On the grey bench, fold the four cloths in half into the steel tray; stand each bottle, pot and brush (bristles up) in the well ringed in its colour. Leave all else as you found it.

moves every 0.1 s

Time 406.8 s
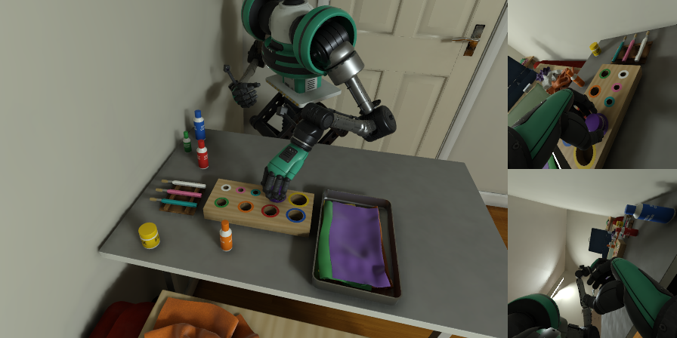C538 R496617520569452446446514417018t515530625i521563625m504563625r487563621l472566610e503630645 L511642413495600504575501566034t516479624i521431625m503429625r487437622l472435609e595626472

Lt500508500i500491500m500492500r500489500l500489500
Lt499510500i500487500m500489500r500484500l500485500
Lt499507500i500490500l501487500
Lr500490500l501492500
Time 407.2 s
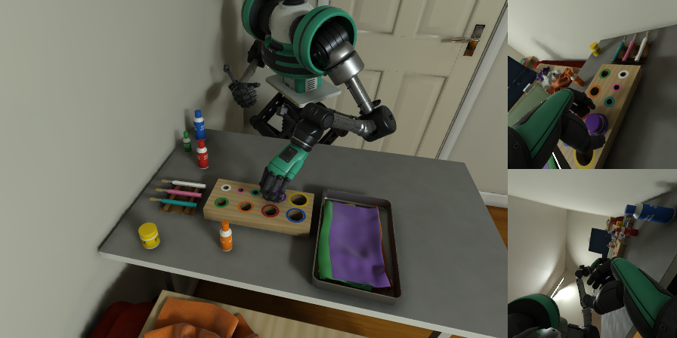C538 R496617520569452446446514417018t515530625i521563625m504563625r487563621l472566610e503630645 L511642413495600504575501566055t515488624i521418626m503418625r487421622l473419610e595626472

Lm501499500l500495500
hold
hold
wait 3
L500496500
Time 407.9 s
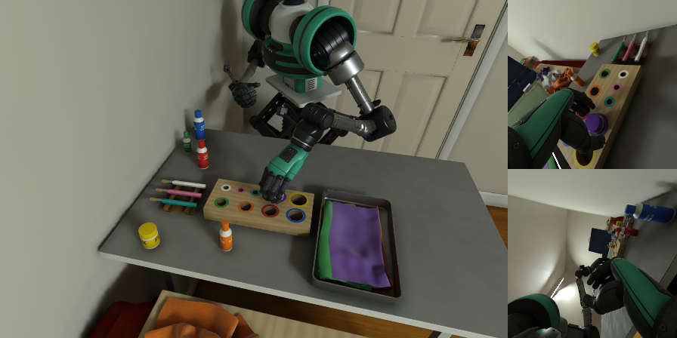C538 R496617520569452446446514417018t515530625i521563625m504563625r487563621l472566610e503630645 L511642413495600504575501566056t515489624i521418626m504418625r487417622l472415610e595626472

L500491500
L499485499
L496482499
L489482496
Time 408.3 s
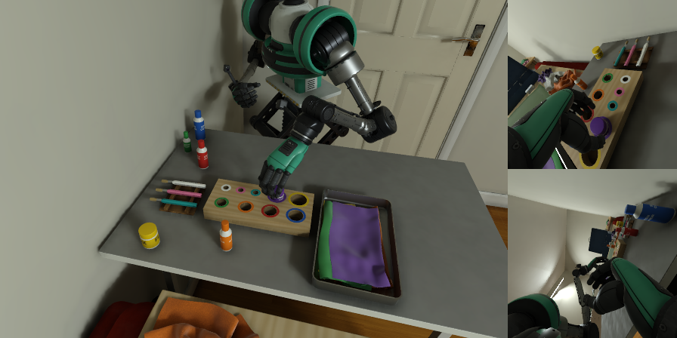C538 R496617520569452446446514417018t515530625i521563625m504563625r487563621l472566610e503630645 L510637412495600504575501566056t515489624i521418626m504418625r487417622l472415610e594625469

L480484493499500499500
L470486490498500498500
L464487488498500497500
L461489486498500498500
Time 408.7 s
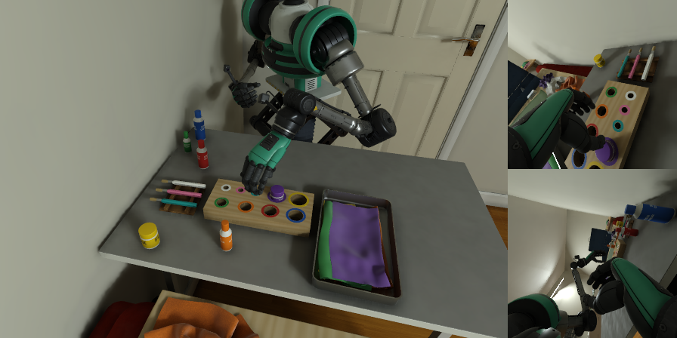C538 R496617520569452446446514417018t515530625i521563625m504563625r487563621l472566610e503630645 L498631408499600502575499566056t515489624i521418626m504418625r487417622l472415610e587621456

L460491485498500498500
L460494484498500499500
L461497483
L461499482
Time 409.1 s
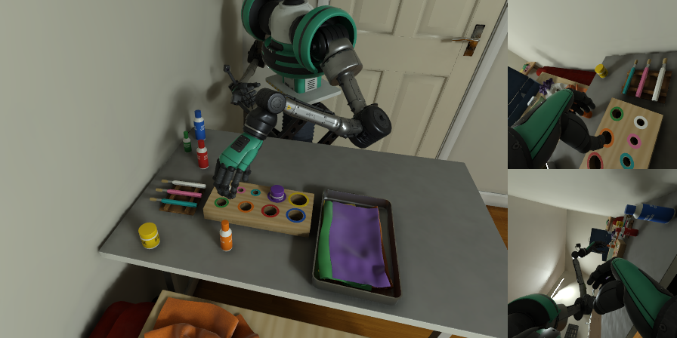C538 R496617520569452446446514417018t515530625i521563625m504563625r487563621l472566610e503630645 L482629401501600501575499566056t515489624i521418626m504418625r487417622l472415610e576612443

L461500482
L461500482
L460501482
L460501483
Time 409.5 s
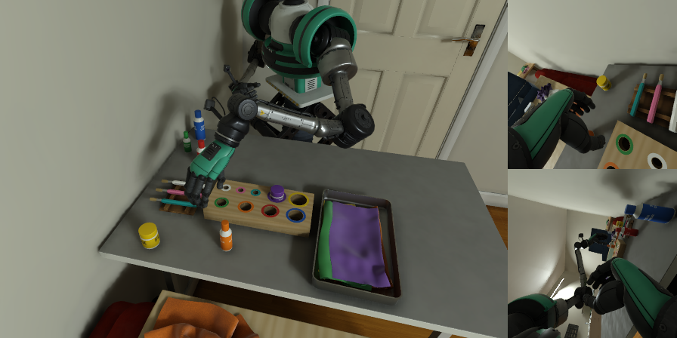C538 R496617520569452446446514417018t515530625i521563625m504563625r487563621l472566610e503630645 L468629395501600501575499567056t515489624i521418626m504418625r487417622l472415610e562608437

L460502483
L460503483
L460505484
L461509486
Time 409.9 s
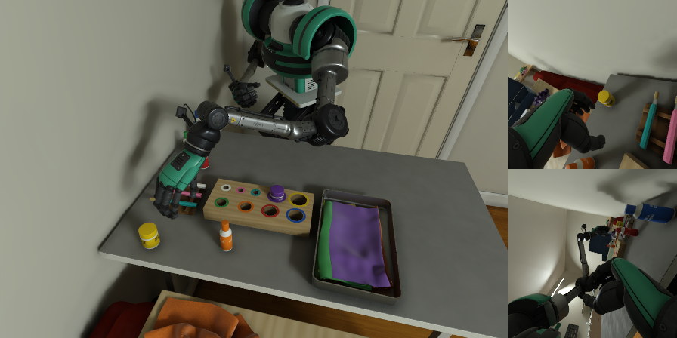C538 R496617520569452446446514417018t515530625i521563625m504563625r487563621l472566610e503630645 L452630387501600501575499567056t515489624i521418626m504418625r487417622l472415610e544608437

L462513487
L466516489
L470516490
L475514493
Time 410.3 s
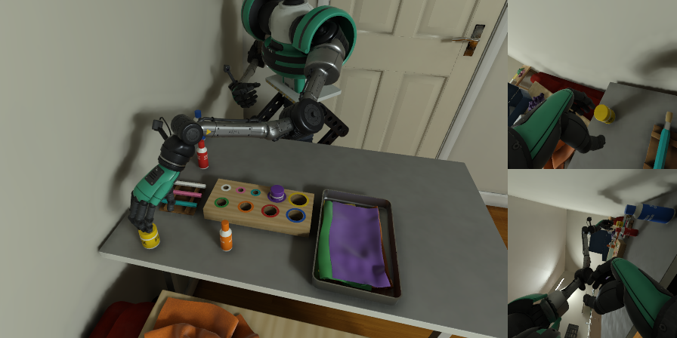C538 R496617520569452446446514417018t515530625i521563625m504563625r487563621l472566610e503630645 L437636381501600501575499567056t515489624i521418626m504418625r487417622l472415610e528605439

L479511494
L484509497
L488506498
L493503499
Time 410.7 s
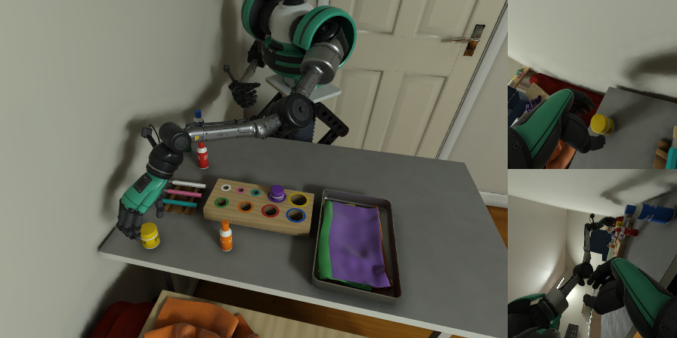C538 R496617520569452446446514417018t515530625i521563625m504563625r487563621l472566610e503630645 L432639380500600500575500567056t515489624i521418626m504418625r487417622l472415610e521602441

hold
hold
hold
L501501500
L501504500
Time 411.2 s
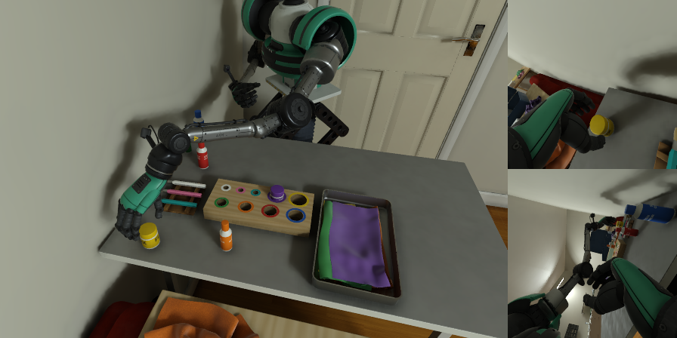C538 R496617520569452446446514417018t515530625i521563625m504563625r487563621l472566610e503630645 L431640380500600500575500566056t515489624i521418626m504418625r487417622l472415610e520601442

L501506500
L500506500
L501505499
L501505500
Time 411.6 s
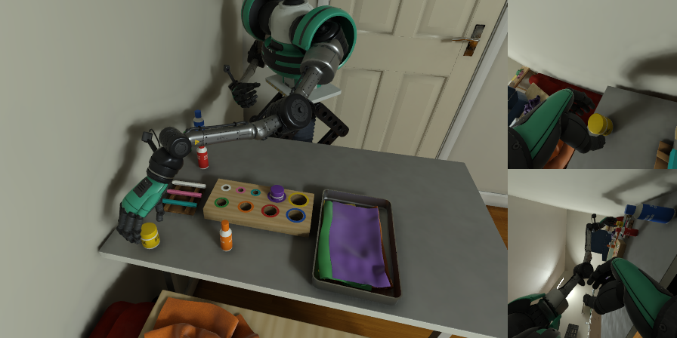C538 R496617520569452446446514417018t515530625i521563625m504563625r487563621l472566610e503630645 L432642379500600500575500566056t515489624i521418626m504418625r487417622l472415610e520602442

L501506500
L500506500
L500506500
L500505500
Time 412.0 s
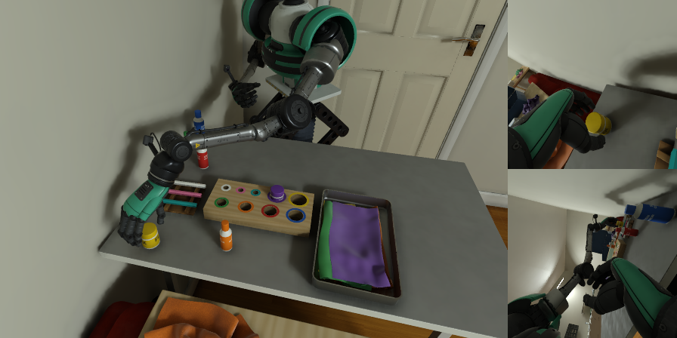C538 R496617520569452446446514417018t515530625i521563625m504563625r487563621l472566610e503630645 L432645379500600500575500566056t515489624i521418626m504418625r487417622l472415610e520603442

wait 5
L500499500
hold
hold
hold
Lt500493500i500505500m500506500r500506500l500504500
Lt500488500i500511500m500511500r500511500l500510500
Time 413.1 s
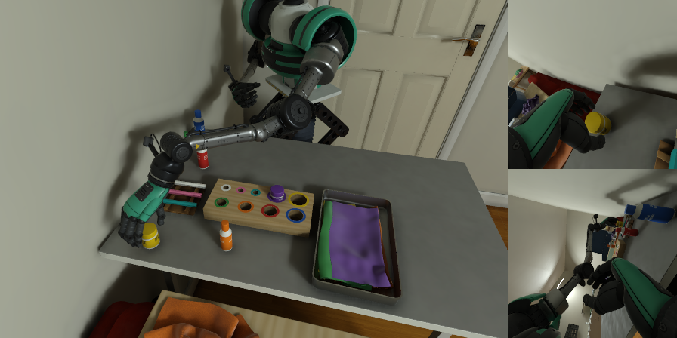C538 R496617520569452446446514417018t515530625i521563625m504563625r487563621l472566610e503630645 L432645379500600500575500567053t515487624i521419626m504419625r487418622l472416610e520603442

Lt500488500i500512500m500512500r500512500l500510500
Lt500498500i500501500m500501500r500506500
Lt500494499i500502499m500500499r500503500l500504500
Lt501487497i500505499m500502499
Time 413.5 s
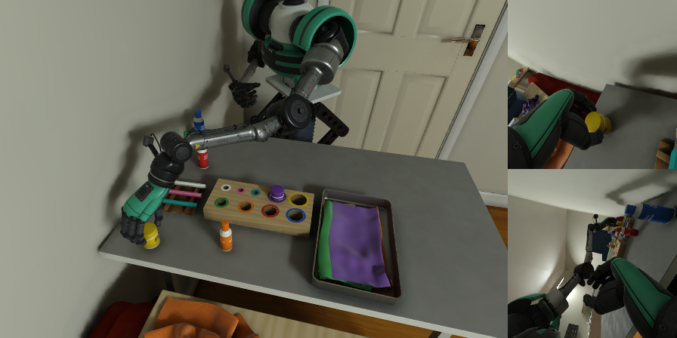C538 R496617520569452446446514417018t515530625i521563625m504563625r487563621l472566610e503630645 L432645379500600500575500566038t515479624i521426625m504426625r487429622l472427610e520603442

Lt501484497i499508499m500504499
Li499507499
Lt501485497i499510498m500507499r500503500l500503500
Li500511498m500508499
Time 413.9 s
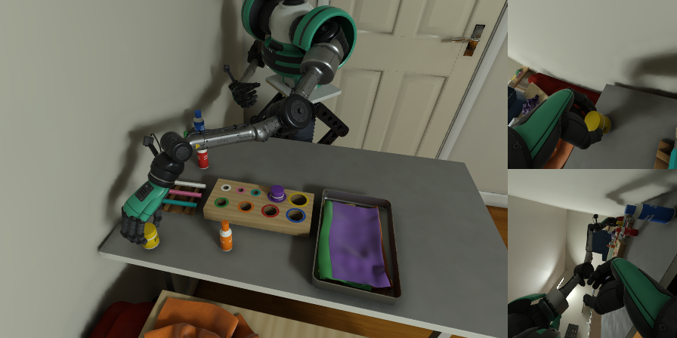C538 R496617520569452446446514417018t515530625i521563625m504563625r487563621l472566610e503630645 L432645379500600500575500566035t515476624i521427626m504426625r487431622l472429610e520603442

Lm500508498r500503500
Lt501485496
hold
hold
L501496500
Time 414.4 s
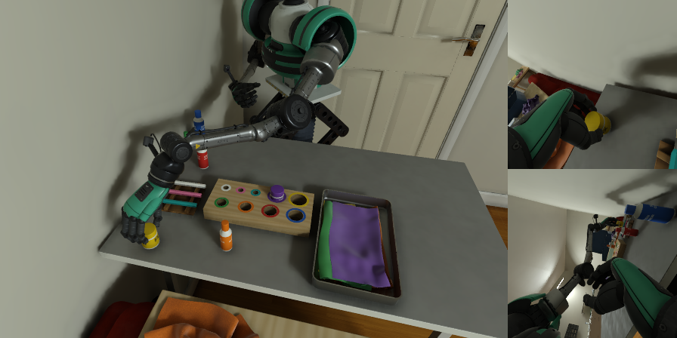C538 R496617520569452446446514417018t515530625i521563625m504563625r487563621l472566610e503630645 L432645379500600500575500566034t515477624i521428625m504427625r487433622l472431610e520603442

L501491500
L502485501
L503481502
L509480503
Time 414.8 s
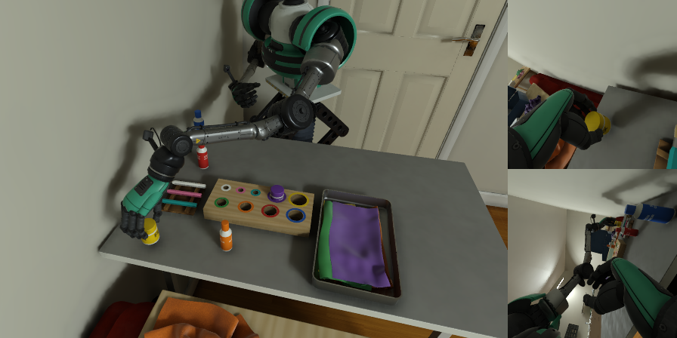C538 R496617520569452446446514417018t515530625i521563625m504563625r487563621l472566610e503630645 L432641380500600500575500566034t515477624i521428625m504427625r487433622l472431610e521603442

L515481505
L524482508
L530483512
L534484513
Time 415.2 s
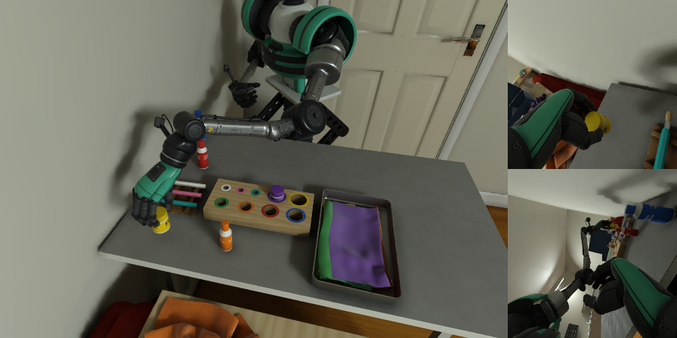C538 R496617520569452446446514417018t515530625i521563625m504563625r487563621l472566610e503630645 L441633383500600499575501566034t515477624i521428625m504427625r487433622l472431610e532606439

L535486512
L537490510501501500500
L538494509501502500500
L539497507501503499500
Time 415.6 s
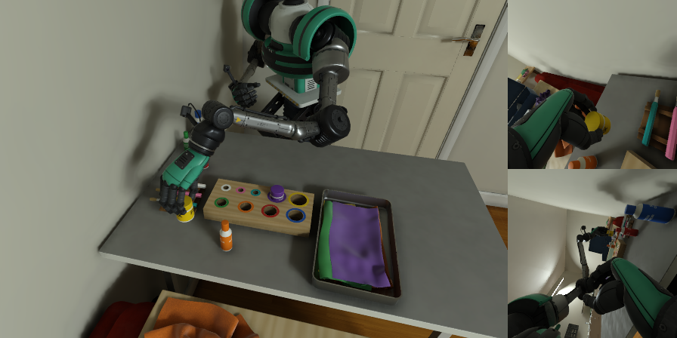C538 R496617520569452446446514417018t515530625i521563625m504563625r487563621l472566610e503630645 L456629387499600499575501566034t515477624i521428625m504427625r487433622l472431610e548608437

L539497506501503499500e542495497
L539498506501503500500
L539498507
L539498507501502500500t500484496
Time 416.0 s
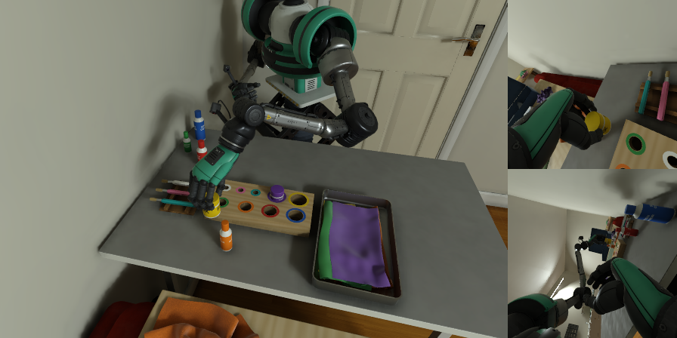C538 R496617520569452446446514417018t515530625i521563625m504563625r487563621l472566610e503630645 L472628390499600500578501563034t515477624i521428625m504427625r487433622l472431610e565607436

L539498506501503499500
L539499506501503499500
L539499506500503499500
L540499506
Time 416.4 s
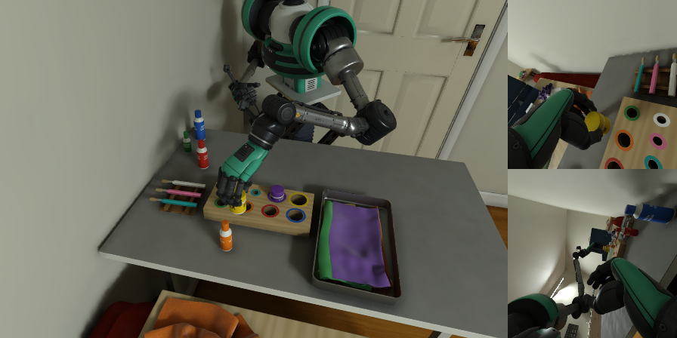C538 R496617520569452446446514417018t515530625i521563625m504563625r487563621l472566610e503630645 L488628392499600500580500560034t515477624i521428625m504427625r487433622l472431610e579609442

L540498507501502499500
L540499508501502499500
L540500509501503499500
L538501512500503500500
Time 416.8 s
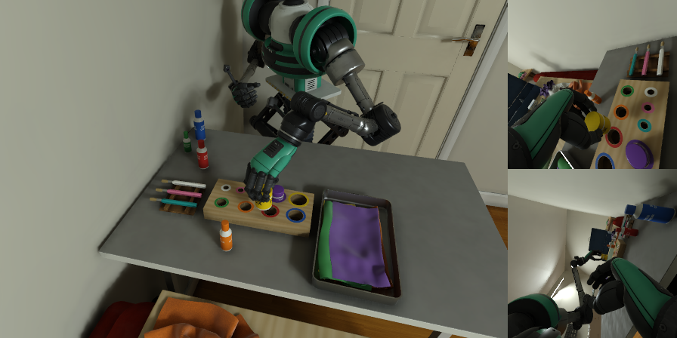C538 R496617520569452446446514417018t515530625i521563625m504563625r487563621l472566610e503630645 L501627395500600500582500558034t515477624i521428625m504427625r487433622l472431610e587615451

L537501515500503500500
L536502518501502499500
L534502519501502499500
L530503518501502499500
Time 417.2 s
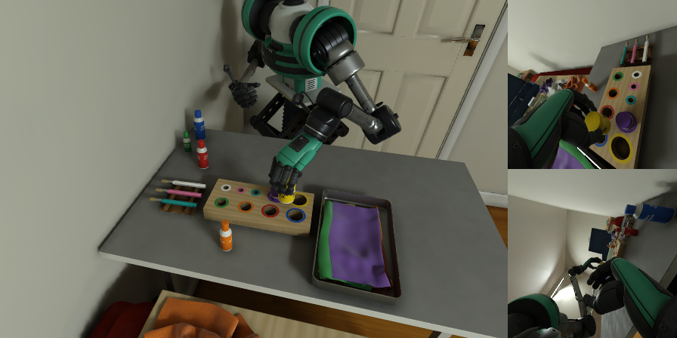C538 R496617520569452446446514417018t515530625i521563625m504563625r487563621l472566610e503630645 L518628402500600500584500554034t515477624i521428625m504427625r487433622l472431610e593621462

L525505516501502499500
L517509513
L511512510500501500500
L506512507
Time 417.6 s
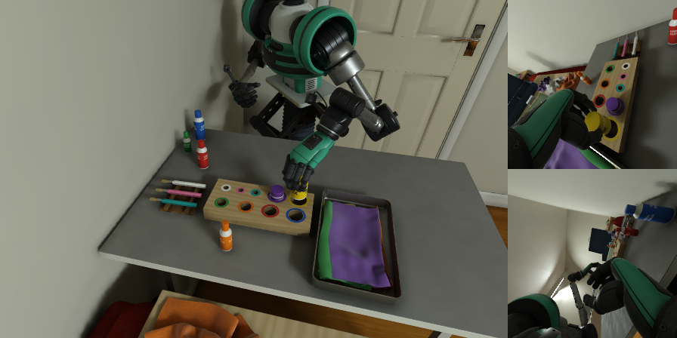C538 R496617520569452446446514417018t515530625i521563625m504563625r487563621l472566610e503630645 L525631408500600500585500552034t515477624i521428625m504427625r487433622l472431610e596624471

L503510505
L501505503
hold
L500500500
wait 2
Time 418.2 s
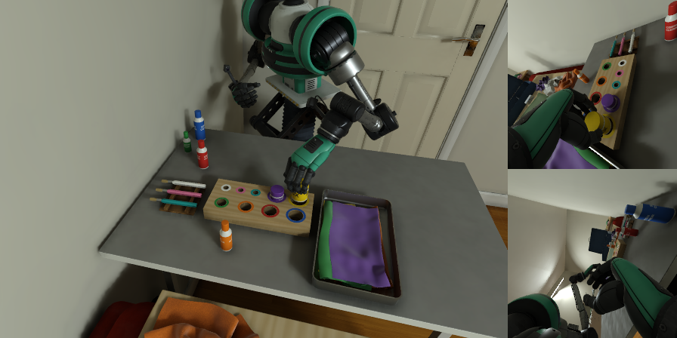C538 R496617520569452446446514417018t515530625i521563625m504563625r487563621l472566610e503630645 L526634409500600500585500552034t515477624i521428625m504427625r487433622l472431610e597625474

hold
L500500500
L500501501
L499502501499500501500
hold
L500502500
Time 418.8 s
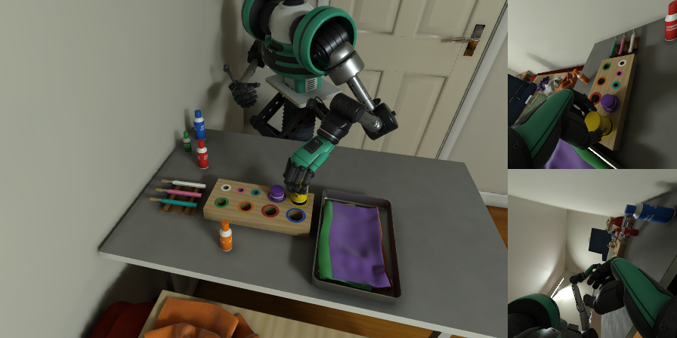C538 R496617520569452446446514417018t515530625i521563625m504563625r487563621l472566610e503630645 L526634409499600499585501552034t515477624i521428625m504427625r487433622l472431610e597626475

L501504500
L500505500
L500505500
L500505500
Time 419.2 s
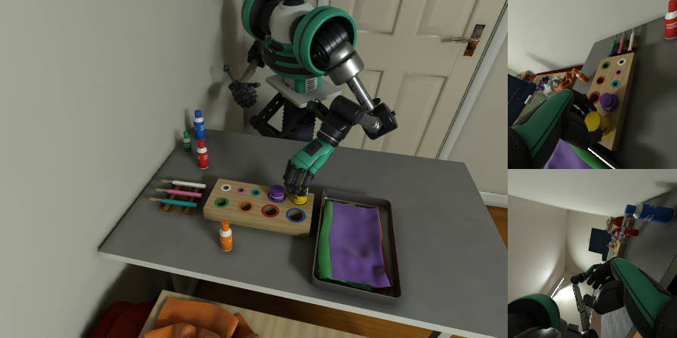C538 R496617520569452446446514417018t515530625i521563625m504563625r487563621l472566610e503630645 L526636409499600499585501552034t515477624i521428625m504427625r487433622l472431610e597626476

L500506500
L500506500
L500505500
L501505500
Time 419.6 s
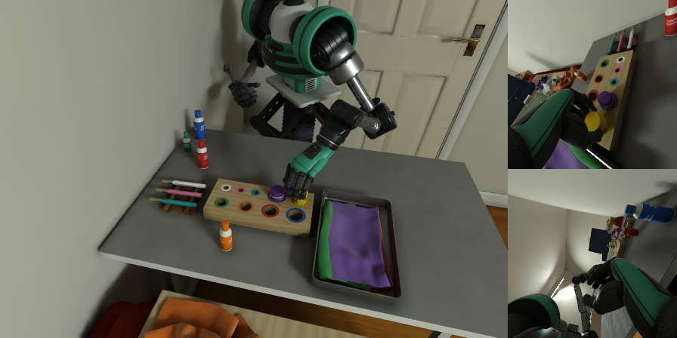C538 R496617520569452446446514417018t515530625i521563625m504563625r487563621l472566610e503630645 L526639409499600499585501552034t515477624i521428625m504427625r487433622l472431610e597627478

L500505500
L500505501
L500505501
L500505500
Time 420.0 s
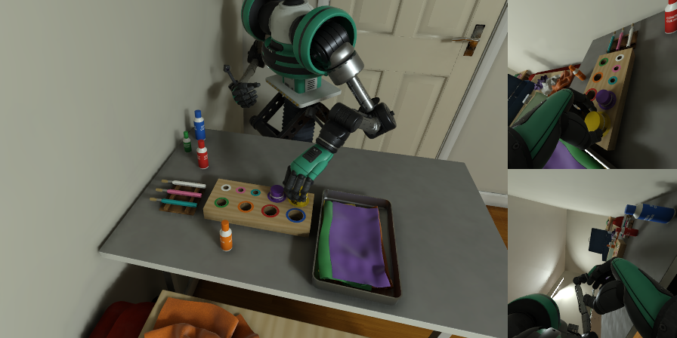C538 R496617520569452446446514417018t515530625i521563625m504563625r487563621l472566610e503630645 L526641410499600499585501552034t515477624i521428625m504427625r487433622l472431610e597627479

L500506500
L500504500
hold
L500500500
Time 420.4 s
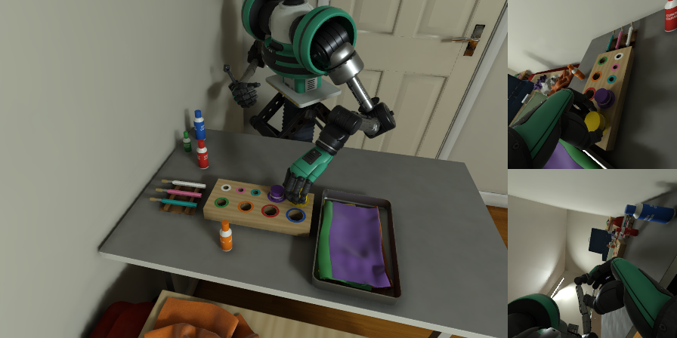C538 R496617520569452446446514417018t515530625i521563625m504563625r487563621l472566610e503630645 L526642410499600499585501552034t515477624i521428625m504427625r487433622l472431610e597627480

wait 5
Lt500490498i499506499m501504499
Lt500498500i500501500m500501500
Lt500501500i500499500m500499500r500499500l500499500
Lt500501500i500498500m500498500r500498500l500498500
Lt500502500i500498500m500498500r500497500l500497500
Lt500502500i500497500m500497500r500497500l500497500
Lt500508500i500493500m500494500r500490500l500490500
Lt500507500i500494500m500496500r500488500l500490500
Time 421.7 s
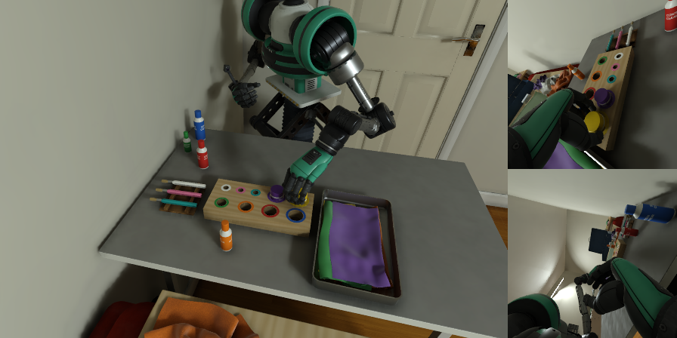C538 R496617520569452446446514417018t515530625i521563625m504563625r487563621l472566610e503630645 L526643409499600499585501552042t515481624i521425626m504423625r487430622l472427610e597627480

Ll500492499
hold
Lr500499500
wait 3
L500495500
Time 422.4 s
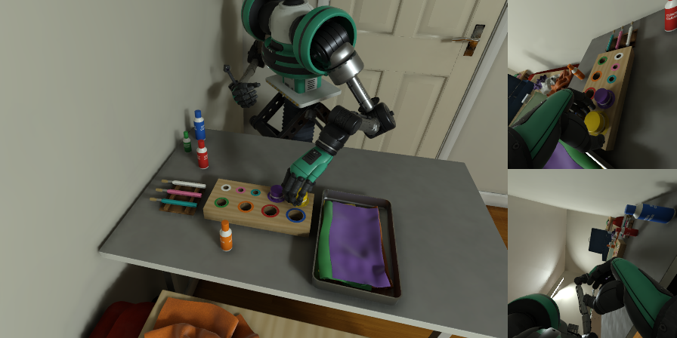C538 R496617520569452446446514417018t515530625i521563625m504563625r487563621l472566610e503630645 L526643409499600499585501552052t514487624i521420626m504420625r487419622l472417609e597627480

L500491500
L499485500
L498483499
L493481494
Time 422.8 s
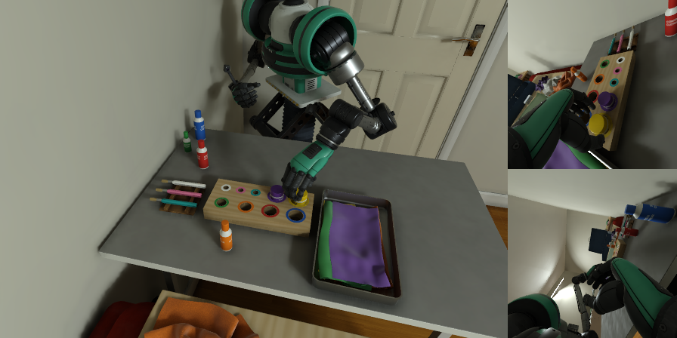C538 R496617520569452446446514417018t515530625i521563625m504563625r487563621l472566610e503630645 L526637409499600499585501552052t515487624i521419626m504420625r487419622l472417609e597626477

L487481488
L479483482
L474486479
L470490477500498500500
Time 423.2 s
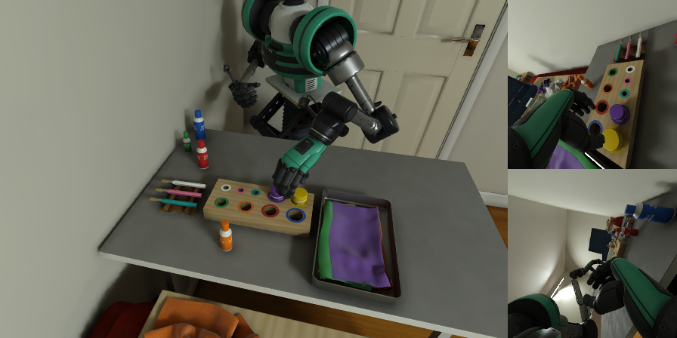C538 R496617520569452446446514417018t515530625i521563625m504563625r487563621l472566610e503630645 L518631403499600500585501552052t515487624i521419626m504420625r487419622l472417609e593623465

L468494477500497500500
L466496477500497500500
L466498477499498500500
L465498477499497500500
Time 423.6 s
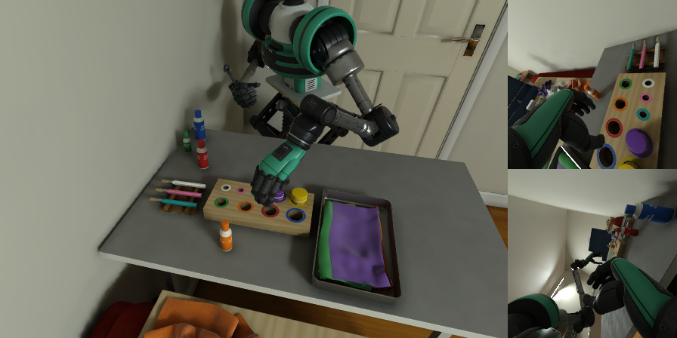C538 R496617520569452446446514417018t515530625i521563625m504563625r487563621l472566610e503630645 L505629394500600500583500555052t515487624i521419626m504420625r487419622l472417609e586616451

L465498478
L465498478500497501500
L466499478
L469500480499498501500
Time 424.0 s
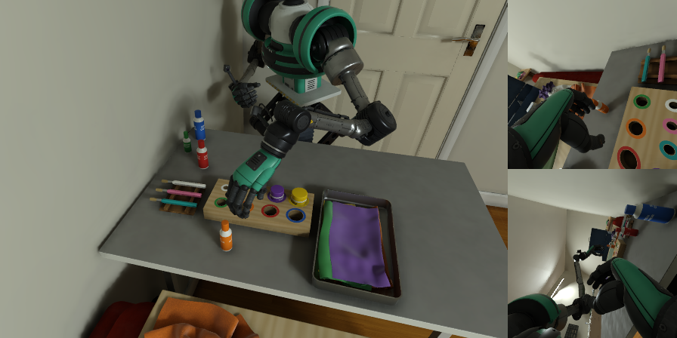C538 R496617520569452446446514417018t515530625i521563625m504563625r487563621l472566610e503630645 L491628384501600501581499558052t515487624i521419626m504420625r487419622l472417609e577608441

L473501482499498501500
L478503485
L482504488
L486505492
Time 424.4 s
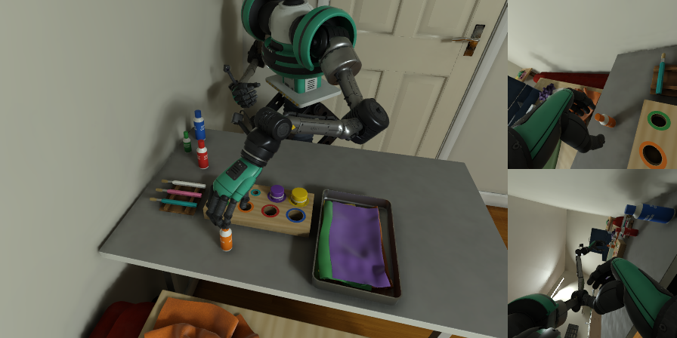C538 R496617520569452446446514417018t515530625i521563625m504563625r487563621l472566610e503630645 L482629378501600500580499560052t515487624i521419626m504420625r487419622l472417609e569604436

L490504495
L494502497
L498500499
hold
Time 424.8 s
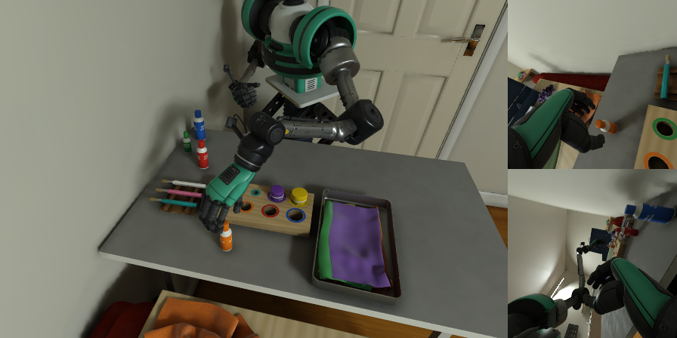C538 R496617520569452446446514417018t515530625i521563625m504563625r487563621l472566610e503630645 L479630376500600500580500560052t515487624i521419626m504420625r487419622l472417609e566604435

hold
Lt500497500i500503500m500503500r500503500l500504500
L500502501t500491500i500508500m500509500r500509500l500510500
L500504501t500488500i500512500m500511500r500512500l500507500
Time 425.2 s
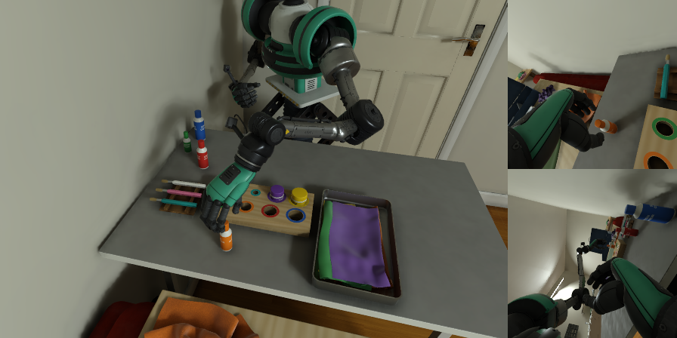C538 R496617520569452446446514417018t515530625i521563625m504563625r487563621l472566610e503630645 L479631377500600500580500560041t515482624i521425626m504426626r487425622l472424609e566604435

L500506501t501496500i500502500m500501500r500506500l500505500
L501505501i500502500m500502500l500503500
L501506501t500497500i500503500m500503500r500502500l500504500
L500505501t500496500
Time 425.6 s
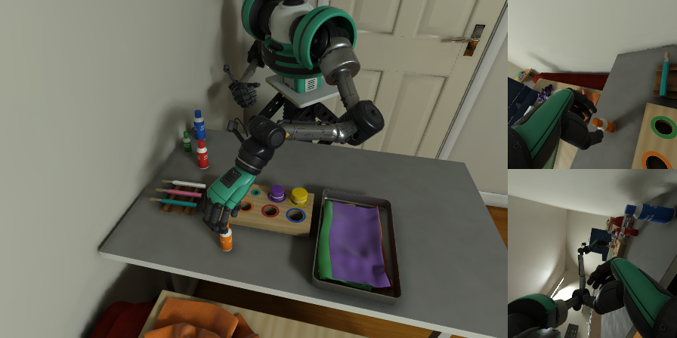C538 R496617520569452446446514417018t515530625i521563625m504563625r487563621l472566610e503630645 L479633377500600500580500560032t515477624i521430626m504431626r487430622l472429609e567605436

L500506501t500496500
L500506500t500494499i500505499m500503499
L500506500t500499500i500501500m500501500
L500506500
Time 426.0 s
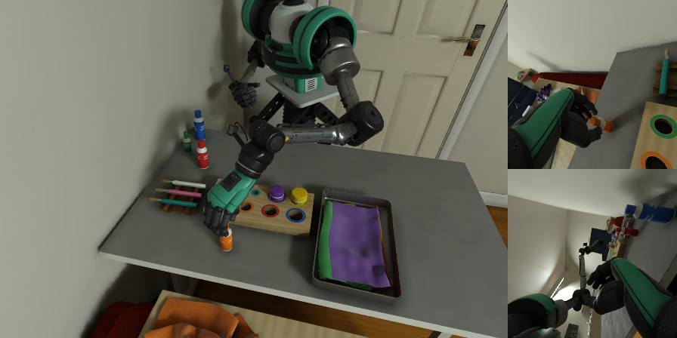C538 R496617520569452446446514417018t515530625i521563625m504563625r487563621l472566610e503630645 L479636377500600500580500560025t515473624i521434625m504433625r487431622l472430609e567606436

L500505501m500499500
L500503500
hold
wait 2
Lt500495500i500506500m500505500r500506500l501505500
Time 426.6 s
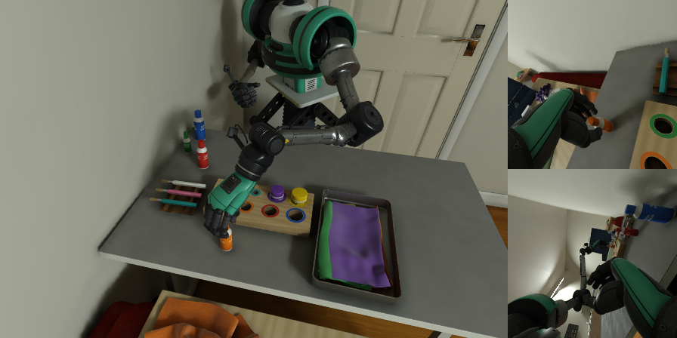C538 R496617520569452446446514417018t515530625i521563625m504563625r487563621l472566610e503630645 L479637377500600500580500560026t515474624i521433626m504432625r487431622l472430609e567607437

hold
Lt500495500i500507500m500505500r500506500l500505500
Lt500496500i500507500m500505500r500506500l500505500
Lt500496500m500505500r500506500
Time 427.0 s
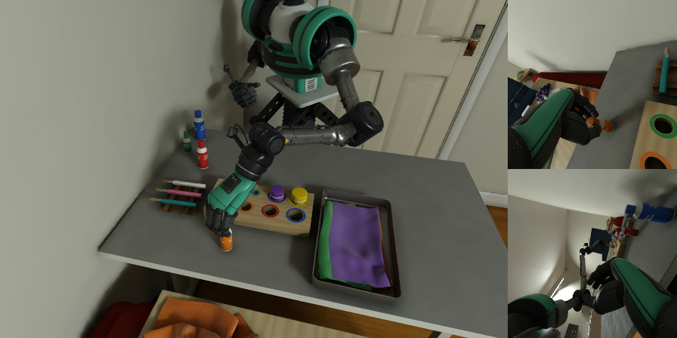C538 R496617520569452446446514417018t515530625i521563625m504563625r487563621l472566610e503630645 L479637377500600500580500560015t515469624i521440626m504438625r487438622l472435609e567607437

Lt500496500m500505500l500505500
Lt500497499i499503499m500500499r500505500l500507500
Lt501491497i499506498m500501499r500505500
Lt501485494i499509496m500503498l500504500
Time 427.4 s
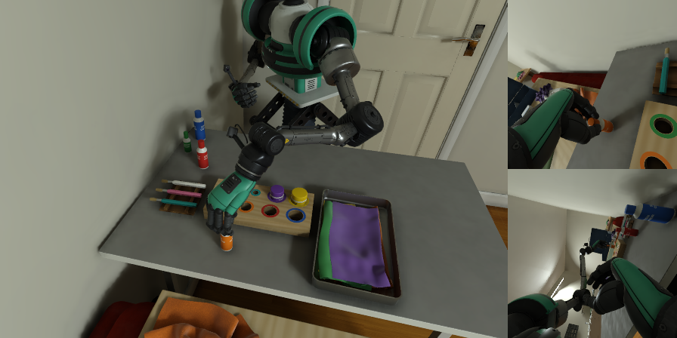C538 R496617520569452446446514417018t515530625i521563625m504563625r487563621l472566610e503630645 L479637377500600500580500560010t515467624i521444626m504440625r487446622l472443609e567607437

Lt501486496i500508497
Lt501490497m501505498l500502500
hold
Li499506498
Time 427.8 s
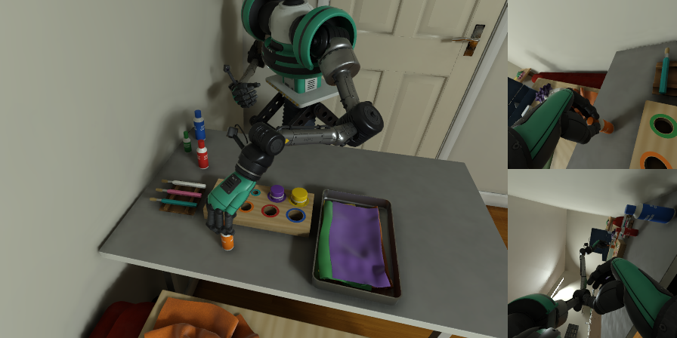C538 R496617520569452446446514417018t515530625i521563625m504563625r487563621l472566610e503630645 L479637377500600500580500560007t515465624i522445625m504439625r487447622l472446609e567607437

Lm500506498
hold
hold
L500497500
